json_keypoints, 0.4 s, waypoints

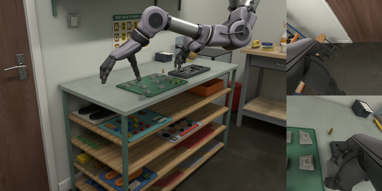R 210 -470 934, 14 12 -98, 12 -99 -10, 21, tips 15 20 125, 22 67 125, 5 45 64, -12 42 58, -28 39 53. L 593 424 1133, 0 0 -100, -100 0 0, 96, tips 15 12 123, 26 -105 124, 5 -106 125, -16 -106 122, -40 -102 103. Base. Camera 585 1277 1389, -7 -93 -35, -100 7 1
{"right": {"points": [193.3, -484.2, 1052.3, 208.1, -449.7, 936.5, 212.8, -489.8, 932.3], "thumb": [14.6, 20.0, 124.6], "index": [22.2, 66.5, 125.5], "middle": [5.0, 44.6, 64.4], "ring": [-11.7, 42.0, 57.6], "little": [-27.5, 39.3, 52.6]}, "left": {"points": [592.6, 424.1, 1252.8, 534.6, 424.1, 1132.8, 650.6, 424.0, 1132.8], "thumb": [15.0, 12.0, 123.1], "index": [25.9, -105.4, 124.4], "middle": [5.0, -106.2, 125.3], "ring": [-16.1, -106.3, 121.7], "little": [-39.7, -102.0, 103.2]}, "base": [0.0, 0.0, 0.000]}

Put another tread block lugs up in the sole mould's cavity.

{"right": {"points": [194.0, -484.8, 1053.2, 208.9, -457.3, 936.7, 211.8, -481.9, 933.9], "thumb": [15.7, 26.9, 123.5], "index": [21.2, 59.4, 123.5], "ring": [-11.4, 41.3, 57.2], "little": [-27.0, 38.3, 53.3]}, "left": {"points": [592.5, 424.6, 1252.9, 534.5, 424.7, 1132.9, 650.5, 424.6, 1132.8]}, "base": [0.0, 0.9, 0.166]}
